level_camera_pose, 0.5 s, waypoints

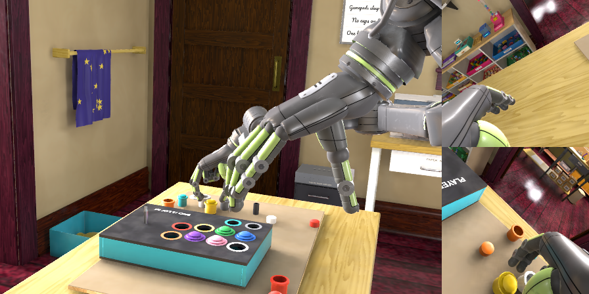R -4 408 1205, 0 100 -1, -99 0 17, 40, tips 15 20 124, 24 74 125, 6 74 125, -10 40 59, -22 40 54. L 85 168 502, 0 100 0, 100 0 -8, 96, tips 15 12 123, 21 -106 124, 4 -106 125, -13 -107 122, -28 -104 102. Base. Camera 461, 1 23 97, 100 -5 0
R499602551500600499401500517040t500500500i500500500m500500500r500500500l500500500 L521542375500600500600500492096t500500500i500500500m500500500r500500500l500500500 B500500500

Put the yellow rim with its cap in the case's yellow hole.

R499605551500600499401500517037t500502500i500497500m500497501r500500506l501499505
